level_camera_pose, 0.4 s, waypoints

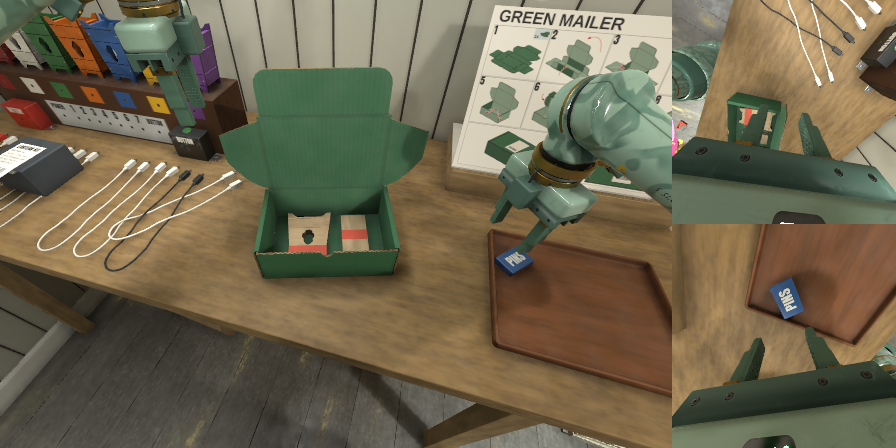R 291 372 310, -1 100 0, 29 0 -96, 57. L -218 216 420, 1 100 0, -3 0 100, 44. Base. Head 0 49. Camera 468, 0 75 66, 100 0 0
R573593328499600500529500404057 L446554355501600500497500600044 B500500500 E500500

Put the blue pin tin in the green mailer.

R581598324499600500548500412057
